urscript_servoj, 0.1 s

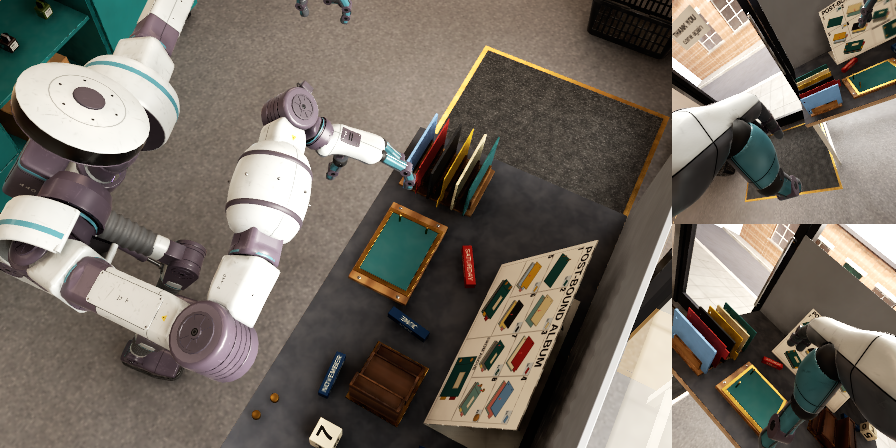R joints 146 21 -82 112 65 -96 83, 689 115 1114, 19 -2 -98, 98 8 18, 119, tips 21 -25 146, 30 140 148, 6 142 148. L joints -39 85 120 122 97 -95 27, 492 496 1164, 1 -1 -100, -100 1 -1, 50, tips 22 -8 153, 22 -103 155, 9 -55 93. Torso joints 280. Base. Camera 845 -683 2372, -14 47 -87, 97 25 -1
servoj([2.5419, 0.3628, -1.4259, 1.9492, 1.1319, -1.6701, 1.4470]) # right
rq_move(0) # right
set_thumb([0.021, -0.025, 0.146]) # right
set_index([0.030, 0.140, 0.148]) # right
set_middle([0.006, 0.142, 0.148]) # right
servoj([-0.6750, 1.4766, 2.0979, 2.1304, 1.6862, -1.6616, 0.4798]) # left
rq_move(147) # left
set_thumb([0.022, -0.008, 0.153]) # left
set_index([0.022, -0.103, 0.155]) # left
set_middle([0.009, -0.055, 0.093]) # left
set_torso([0.280])
set_base([0.000, 0.000, 0.0000])

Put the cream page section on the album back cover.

servoj([2.5525, 0.3677, -1.4416, 1.9843, 1.0585, -1.6519, 1.4377]) # right
set_thumb([0.021, -0.023, 0.146]) # right
set_index([0.030, 0.137, 0.149]) # right
set_middle([0.006, 0.138, 0.150]) # right
servoj([-0.6848, 1.5606, 2.0403, 2.0974, 1.6156, -1.6013, 0.5123]) # left
rq_move(178) # left
set_thumb([0.022, -0.019, 0.153]) # left
set_index([0.022, -0.093, 0.155]) # left
set_middle([0.008, -0.054, 0.093]) # left
set_base([0.000, 0.000, 0.0001])
